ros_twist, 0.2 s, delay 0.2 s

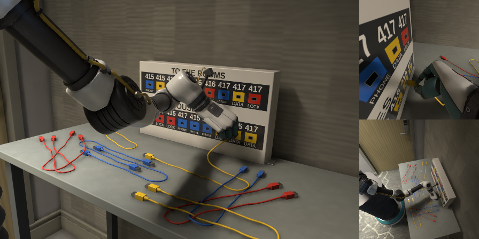R 461 -656 938, 44 -35 -83, -67 -74 -4, 0, tips 14 37 124, 16 55 125, 7 44 71, -10 40 63, -21 39 57. Base. Camera -407 -467 1219, 97 -3 -26, -3 -100 3

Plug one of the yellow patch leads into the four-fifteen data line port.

twist: {linear: {x: 0.021, y: -0.007, z: 0.000}, angular: {x: 0.00, y: 0.00, z: 0.00}}
gripper: {position: 0.000}
thumb: {thumb_x: 0.000, thumb_y: 0.000, thumb_z: 0.000}
index: {index_x: 0.000, index_y: 0.000, index_z: 0.000}
middle: {middle_x: 0.000, middle_y: 0.000, middle_z: 0.000}
ring: {ring_x: 0.000, ring_y: 0.004, ring_z: -0.005}
little: {little_x: 0.000, little_y: 0.005, little_z: -0.003}
cmd_vel: {linear: {x: 0.000, y: 0.000}, angular: {z: 0.00}}
